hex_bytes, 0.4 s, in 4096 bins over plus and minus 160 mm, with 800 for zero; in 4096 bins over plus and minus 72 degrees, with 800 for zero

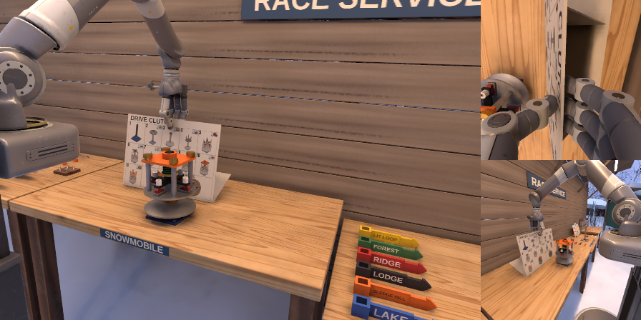R -259 211 1249, 0 100 0, 38 0 93, 0, tips 0 -15 175, 30 6 178, 0 7 177, -30 8 178. Base. Camera 496, 1 27 96, 100 -5 0

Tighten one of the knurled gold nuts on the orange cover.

7FF8F9869800800800FFF800800800800800800800800800800800800800800800
